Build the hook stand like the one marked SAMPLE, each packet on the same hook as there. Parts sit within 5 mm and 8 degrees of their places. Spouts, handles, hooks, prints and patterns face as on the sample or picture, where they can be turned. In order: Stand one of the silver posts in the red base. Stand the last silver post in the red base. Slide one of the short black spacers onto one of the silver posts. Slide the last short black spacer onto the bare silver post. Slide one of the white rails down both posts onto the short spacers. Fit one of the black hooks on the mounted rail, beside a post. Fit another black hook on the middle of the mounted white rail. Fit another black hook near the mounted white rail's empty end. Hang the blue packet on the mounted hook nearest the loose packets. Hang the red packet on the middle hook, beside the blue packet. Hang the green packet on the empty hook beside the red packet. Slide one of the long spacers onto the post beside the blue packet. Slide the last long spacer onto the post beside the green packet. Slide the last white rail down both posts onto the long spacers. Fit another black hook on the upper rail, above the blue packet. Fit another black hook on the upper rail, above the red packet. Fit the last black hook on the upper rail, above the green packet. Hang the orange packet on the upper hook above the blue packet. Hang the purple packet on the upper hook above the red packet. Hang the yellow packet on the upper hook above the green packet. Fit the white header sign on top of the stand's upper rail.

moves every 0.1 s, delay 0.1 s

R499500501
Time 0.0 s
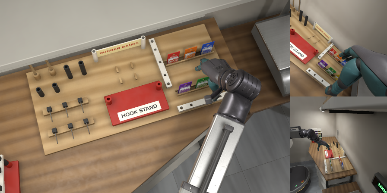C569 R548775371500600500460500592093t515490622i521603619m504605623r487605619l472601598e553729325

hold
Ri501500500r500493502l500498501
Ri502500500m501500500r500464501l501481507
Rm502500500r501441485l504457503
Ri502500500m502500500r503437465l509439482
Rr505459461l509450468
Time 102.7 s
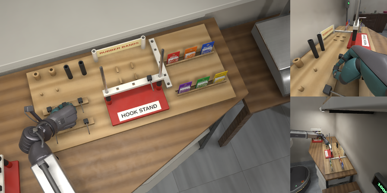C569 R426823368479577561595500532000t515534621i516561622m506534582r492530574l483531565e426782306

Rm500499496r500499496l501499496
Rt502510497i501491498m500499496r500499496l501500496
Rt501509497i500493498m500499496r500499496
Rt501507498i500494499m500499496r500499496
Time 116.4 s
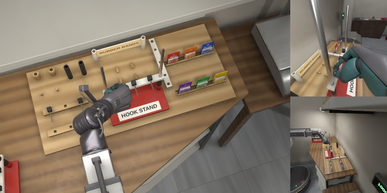C569 R475793374482577561595497532000t516537622i516563622m507532570r492528565l483531557e466757308

R500505501
R500500501
hold
hold
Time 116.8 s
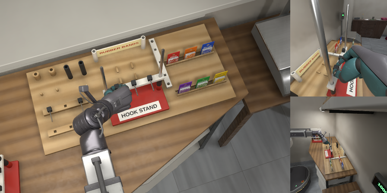C569 R475793374482577561595497532000t516537622i516563622m507532570r492528565l483531557e466758308

hold
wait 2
R500496500
R501492500
R501493500500501499500
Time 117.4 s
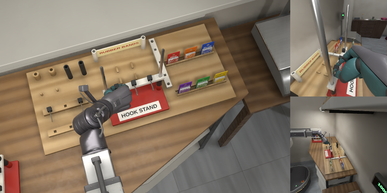C569 R475793374482577561595497532000t516537622i516563622m507532570r492528565l483531557e466757308

hold
R500500501500500500500
R500501501
hold
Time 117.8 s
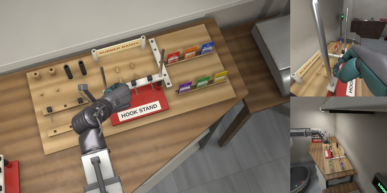C569 R475791374483577561595496531000t516537622i516563622m507532570r492528565l483531557e466756308

R501503501
R501505502499500500500
R501505502
R501505502499500500500
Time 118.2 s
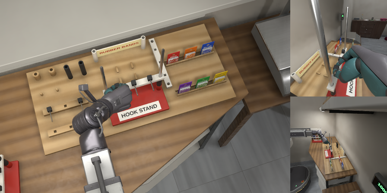C569 R475792374483578561595496531000t516537622i516563622m507532570r492528565l483531557e466756308

R500505501
R500506501
R500506501
R500505501
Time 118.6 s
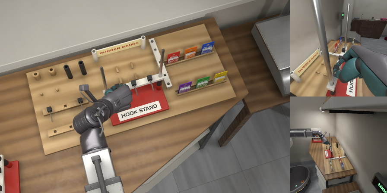C569 R475794374483578560595497531000t516537622i516563622m507532570r492528565l483531557e466758309

R500505500
R500506500
hold
hold
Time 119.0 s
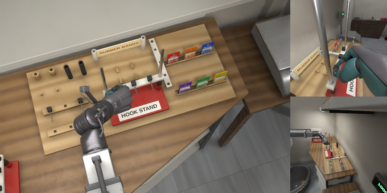C569 R475797374483578560595497531000t516537622i516563622m507532570r492528565l483531557e466760309

R500500501
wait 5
Rt500506498i500494499r500500499
Rt501500500i500499500r500500501l500500499
Rt500499500i500501500r499500500l500500499
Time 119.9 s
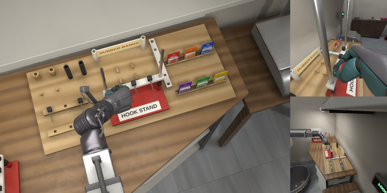C569 R475797374483578560595497531000t516537622i516564622m507532570r492528565l483531557e466760309

Rt500499500r500500499l500500501
Rt500499500i500501500r500500499l500500501
Ri500501500
Rt500498500i500503500
hold
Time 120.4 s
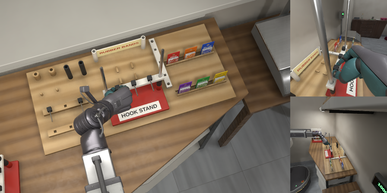C569 R475797374483578560595497531000t516535622i516565623m507532570r492528565l483531557e466760309

Rt500498500m500500502r500500501l500500502
Rt500495500i500502500m500501507r500500503l500501505
Rt499495500m500501506r499502509l500501506
Rt499495500i499501500m500503511l500501510
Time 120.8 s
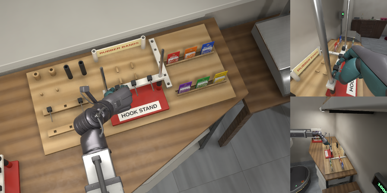C569 R475797374483578560595497531004t516531622i516568623m507533574r492528567l482531559e466760309

Ri499500500m500502507r499501505l500500506
Ri499499500m500502506r500501503l500501504
Rm500501503r500501503l500501502
Rm499501503r500501503l500501502
Rm499501503l500501502
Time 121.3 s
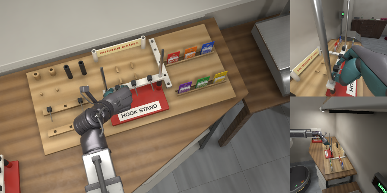C569 R475797374483578560595497531009t515528622i515568623m507535584r491531577l482532567e466760309

Rl500500503
Rm500501502l500500503
R501496498t500502500i500499500
R503489492i500498500
R505485489499499499500t500502500
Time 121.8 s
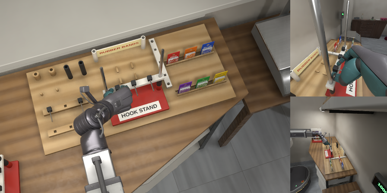C569 R476795373483578560595497531009t515528622i515567623m506536586r491531578l482532570e466759308

R506485490499496498500t500504499i500498500r500500499
R514486494497493496500t500501500i501500500
R526487499495489493500t500502500i500498500
R538488505495487491500t500499500i500499500
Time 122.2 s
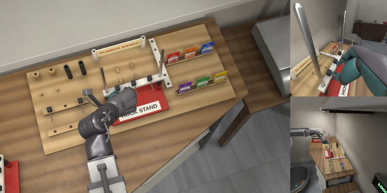C569 R481789369482581556592493539005t515531622i516566623m506536586r491531578l482532570e471754303

R546491509495486490500
R550494513494486490500
R551497517494486490500
R550501521494487491500
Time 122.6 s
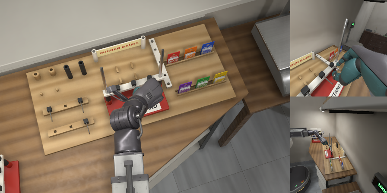C569 R501785373484588545580485558005t515530622i515565623m506537586r491531578l482532570e489749306

R549503524495487491500
R548506527495486491500
R545508530495486491500
R543509533495486491500
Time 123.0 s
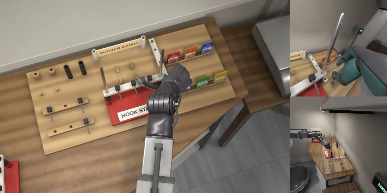C569 R523787384487593534564481575005t515530622i515565623m506537586r491531578l482532570e509748317

R540511536495486491500
R536512539496486491500
R533513541496485491500
R530514542495484491500
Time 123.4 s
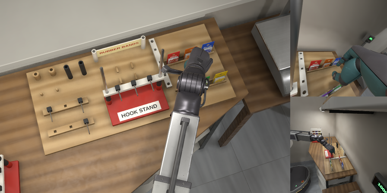C569 R540792399493596525543480588005t515530622i515565623m506537586r491531578l482532570e527750334

R526515544495484491500
R521516543496484492500
R518516541496484492500
R512516534496485491500
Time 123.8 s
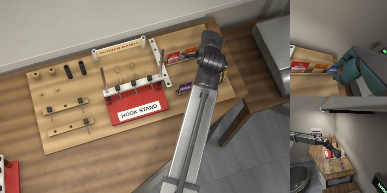C569 R552799418501598518518483597006t515530622i515565623m506537586r491531578l482532570e542754354

R506516525496487492500
R503516515497490494500
R501517506499494496500
R499517501500497498500
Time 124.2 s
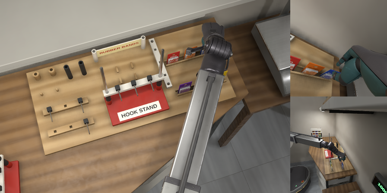C569 R556806427508599513499487599005t515530622i515565623m506537586r491531578l482532570e548758368

R499517500
R499513500
R499506500
hold
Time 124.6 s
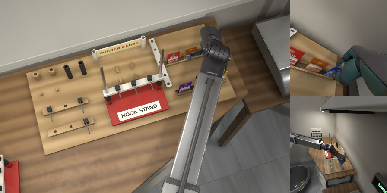C569 R556812427509599513497487599006t515530622i515565623m506537586r491531578l482532570e548764368

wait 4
R499499500
hold
hold
hold
Rt500506500i502495499
hold
Rt500507500i502495499
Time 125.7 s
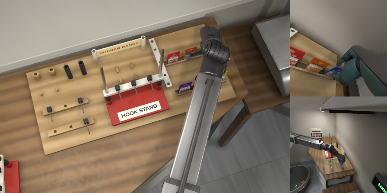C569 R555812427509599513497487599004t515531622i516564622m506537586r491531578l482532570e548765368

Rt501507499i502495499
Rt501508499i501495499
Rt501508498i501495498
Rt501506499i501495499
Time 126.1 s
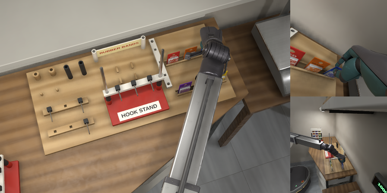C569 R555812427509599513497487599000t516540621i518557621m506537586r491531578l482532570e548765368

Rt501508497i501495498
Rt501510496i501495498
Rt501512495i501495498
Rt501512495
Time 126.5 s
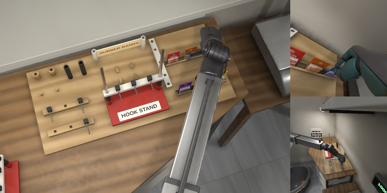C569 R555812427509599513497487599000t517542621i519555621m506537587r491531578l482532570e548765368

hold
R499498501t501512494
R499492501
R499484500
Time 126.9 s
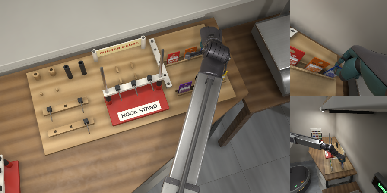C569 R555812427509599513497487599000t517544620i520557621m506537587r491531578l482532570e548764368

R500477498
R500473494499499500500
R498470484500498500500
R496467473500498500500
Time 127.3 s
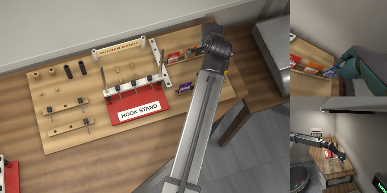C569 R555803426509599513497487599000t517544620i520557621m506537586r491531578l482532570e548756367

R492471464
R487477459500498500500
R483482456
R481487455499498500500
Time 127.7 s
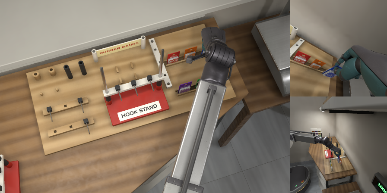C569 R552790411509599514494487599000t517544620i520557621m506537586r491531578l482532570e546746353

R478491456
R475494457499499500500
R473497458499499500500
R471500459499498500500
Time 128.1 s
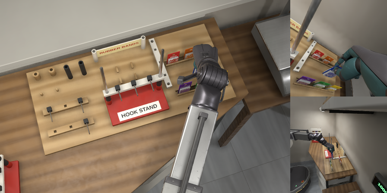C569 R543785391509599514492487599000t517544620i520557621m506537586r491531578l482532570e538742333

R469502461499498500500
R466503462499498500500
R464506465
R462509469498498500500
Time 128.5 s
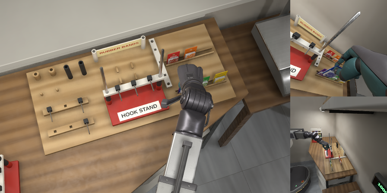C569 R530786374509599514490487599000t517544620i520557621m506537586r491531578l482532570e526743315

R459512477
R459514486499498499500
R464515500
R472514511499499500500
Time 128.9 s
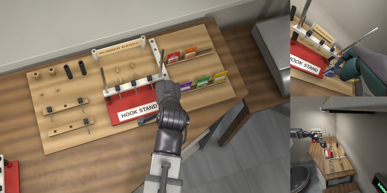C569 R513791363510599513487488598000t517544620i520557621m506537586r491531578l482532570e512746304

R484509516499499500500
R492505514
R497502509
hold
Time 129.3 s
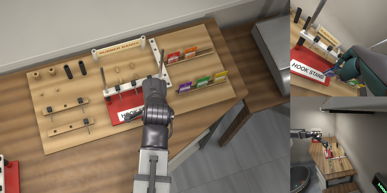C569 R504795368510599512486490598000t517544620i520557621m506537586r491531578l482532570e506749310

hold
hold
R500501502501502501500
R500501503503505501500
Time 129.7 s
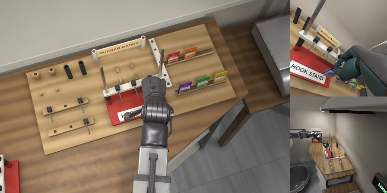C569 R504795369510599512486489598000t517544620i520557621m506537586r491531578l482532570e506750310

R499502506504506501500
R497502509503505500500
R496502513502503500500
R496503514
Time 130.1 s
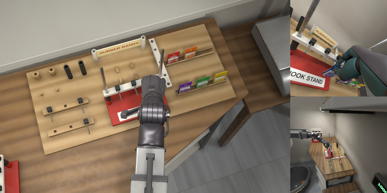C569 R503796372510598516494485599000t517544620i520557621m506537586r491531578l482532570e503751311

R496503514
R496503512
R497502507
hold
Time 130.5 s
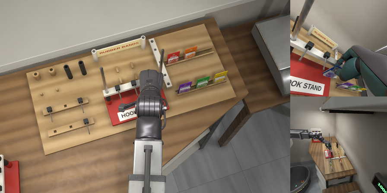C569 R502797377510598516494484599000t517544620i520557621m506537586r491531578l482532570e502752316

hold
R500500501t498493501i500502500
Ri499502500
Rt499493501
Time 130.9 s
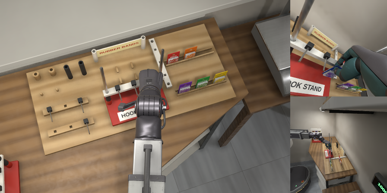C569 R502797377509598516494484599000t517542620i520557621m506537586r491531578l482532570e502753316

Rt498492501i499505501
Ri500503501
Ri501501501
Ri501498500
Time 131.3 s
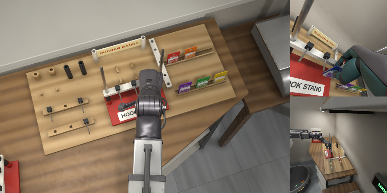C569 R502797377509598517494484599001t515533621i519562622m506537586r491531578l482532570e502753316

Ri501499500
Ri501502500
Ri500502500
Ri500501500
Ri500498500
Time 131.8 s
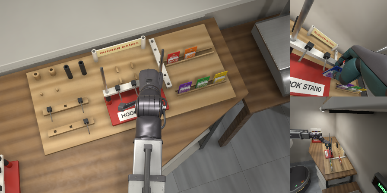C569 R502797377509598517494484599002t514533621i521562622m506537586r491531578l482532570e502753316

hold
hold
Ri500502500
R500501501i500503501
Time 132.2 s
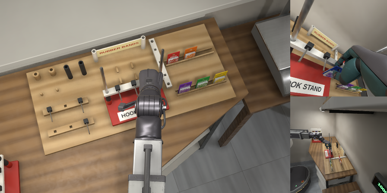C569 R502797377509598517494484599001t514532621i521560622m506537586r491531578l482532570e502753316

Ri500502500
hold
Ri500501500
Ri500499500
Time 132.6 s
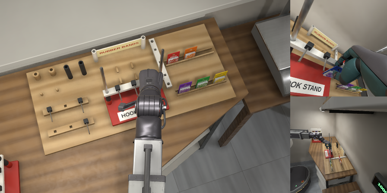C569 R502797377509598517494484599002t514532621i521562622m506537586r491531578l482532570e502753316

R500495500i500498500
R500486500i500499500
R504477499i500501500
R511470496500500501500i500502500
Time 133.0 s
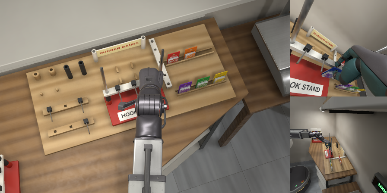C569 R502793377509598517494484599001t514532621i521561622m506537586r491531578l482532570e502750316

R524470494501499503500
R539474496502498506500i500499500
R546483506501497508500i500498500
R546494520500497509500
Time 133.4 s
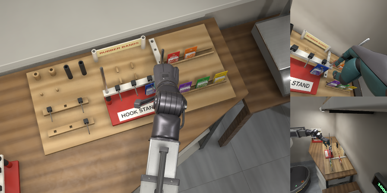C569 R514781375503598518493482598002t514532621i521562622m506537586r491531578l482532570e512741314

R540503533498498509500i500501500
R532511542497500508500i500503500
R522518546496500507500
R514522548495501506500i500499500
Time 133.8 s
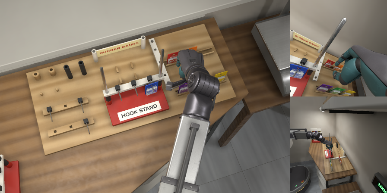C569 R530783390489598515493484599002t514532621i521563622m506537586r491531578l482532570e533741328

R507525548495501505500
R502528547495501504500
R498531542495502503500i500501500
R496532535496502502500
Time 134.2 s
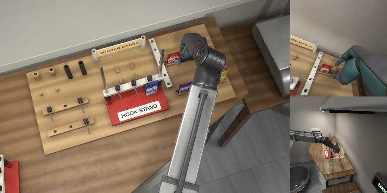C569 R533795410482598506495493600002t514532621i521561622m506537586r491531578l482532570e540748352

R495531524
R496528512499501500500i500499500
R498524503i500498500
R499519501
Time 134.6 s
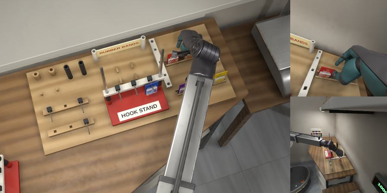C569 R532808419480598503497496600002t514532621i521562622m506537586r491531578l482532570e540759365

R499513500i500501500
R499506500i500502500
hold
Ri500500501
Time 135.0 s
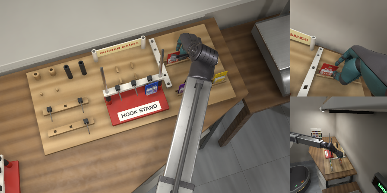C569 R531812419480598503497496600002t514532621i521563622m506537586r491531578l482532570e540764365

Ri500498500
Ri500499500
Rt500504501i501498500
Rt500506500i501494499
